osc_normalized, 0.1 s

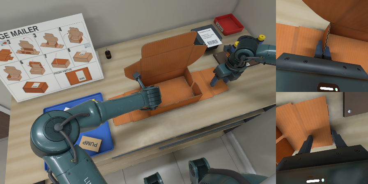R 470 -271 20, 0 5 -100, 0 -100 -5, 61. L 520 85 18, 51 0 -86, 0 -100 0, 2. Base. Camera 196 175 678, 46 -10 -88, -29 -96 -5

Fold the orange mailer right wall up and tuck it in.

[-0.002, 0.008, 0.043, 0.000, 0.000, 0.000, -0.09, 0.000, 0.000, 0.000, 0.000, 0.000, 0.000, 0.99, 0.000, 0.000, 0.000]
